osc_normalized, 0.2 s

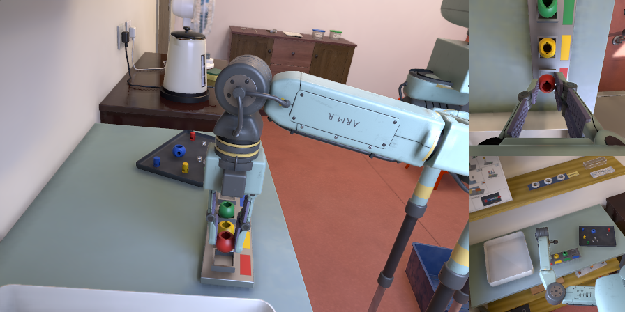R 618 373 74, 0 -1 -100, -99 -13 0, 28. Camera 579 837 440, 8 -90 -44, -98 -14 11

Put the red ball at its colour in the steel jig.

[-0.005, 0.019, -0.035, 0.000, 0.000, 0.000, 1.00]
